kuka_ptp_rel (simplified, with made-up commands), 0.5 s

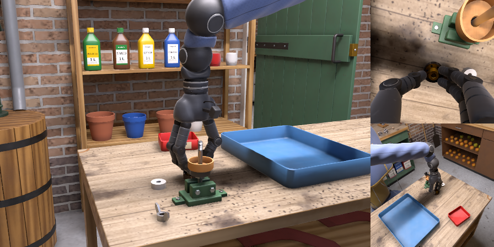R joints 121 23 -121 102 -66 24 90, 766 -76 43, 0 0 -100, 23 97 0, 26, tips 0 -25 176, 15 23 178, -15 24 178. Torso joints 455. Camera 177 543 352, 69 -68 -24, -70 -71 0

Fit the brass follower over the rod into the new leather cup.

PTP_REL {A1 -0.09, A2 0.02, A3 -0.03, A4 -0.02, A5 0.03, A6 -0.08, A7 -0.04}
GRIP(14.7)
SET_thumb({thumb_x 0.0, thumb_y 4.8, thumb_z -0.1})
SET_index({index_x 0.0, index_y -6.3, index_z 0.0})
SET_middle({middle_x 0.0, middle_y -6.3, middle_z 0.0})
